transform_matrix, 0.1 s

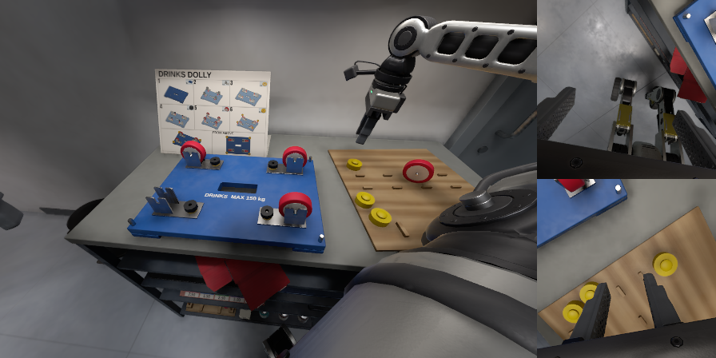R 334 -501 1027, 11 3 -99, 59 -81 4, 38. L 358 179 1107, 0 0 -100, 0 -100 0, 110. Base. Head -34 42. Camera 109 -46 1261, 62 -42 -67, -56 -83 0
right matrix: 0.801 0.589 0.105 0.334 0.589 -0.807 0.032 -0.501 0.104 0.036 -0.994 1.027; gripper: 0.038
left matrix: 1.000 0.000 0.000 0.358 0.000 -1.000 -0.001 0.179 0.000 0.001 -1.000 1.107; gripper: 0.110
base: 0.000 0.000 0.000
head: -0.593 0.731

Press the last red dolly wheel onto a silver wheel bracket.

right matrix: 0.838 0.531 0.130 0.303 0.530 -0.847 0.041 -0.541 0.131 0.035 -0.991 1.025
left matrix: 1.000 0.000 0.000 0.359 0.000 -1.000 0.000 0.179 0.000 0.000 -1.000 1.107
